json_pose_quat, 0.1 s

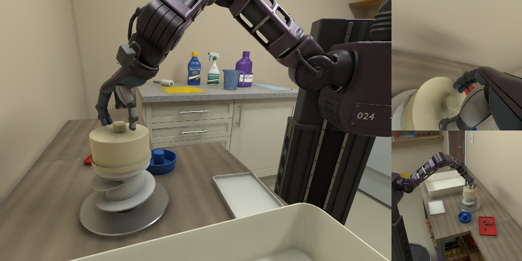R 313 -589 1007, 2 -1 -100, -26 -97 0, 56, tips 13 5 104, 20 73 105, 6 73 105, -9 35 54, -18 34 48. Base. Camera 680 -365 1139, -93 -16 -34, -18 98 4
{"arm": {"position": [0.313, -0.589, 1.007], "rotation": [0.002, 0.992, -0.129, 0.009], "gripper": 0.056, "thumb": [0.013, 0.005, 0.104], "index": [0.020, 0.073, 0.105], "middle": [0.006, 0.073, 0.105], "ring": [-0.009, 0.035, 0.054], "little": [-0.018, 0.034, 0.048]}, "base": [0.000, 0.000, 0.000]}

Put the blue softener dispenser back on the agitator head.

{"arm": {"position": [0.312, -0.588, 1.027], "rotation": [0.001, 0.992, -0.125, 0.009], "middle": [0.006, 0.074, 0.106], "ring": [-0.009, 0.034, 0.055], "little": [-0.018, 0.034, 0.049]}}
